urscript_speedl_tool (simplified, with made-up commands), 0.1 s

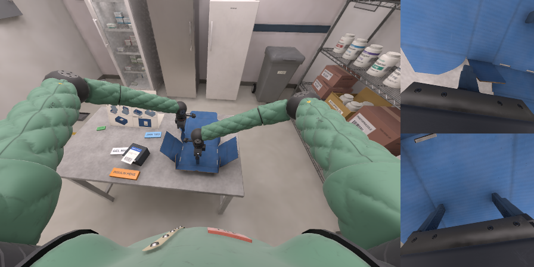R -11 799 493, 0 100 0, 9 0 100, 110. L -127 739 676, 0 100 4, -9 4 -99, 0. Base. Head 0 49. Camera 813, 0 76 65, 100 0 0

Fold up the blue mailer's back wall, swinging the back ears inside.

right: speedl(in_tool([0.000, 0.000, 0.000, 0.00, 0.00, 0.00]), a=5)
right: rq_move(0)
left: speedl(in_tool([-0.002, 0.143, -0.099, 0.37, 0.00, 0.00]), a=5)
left: rq_move(255)
set_base([0.000, 0.000, 0.00])
set_head([0.00, 0.00])
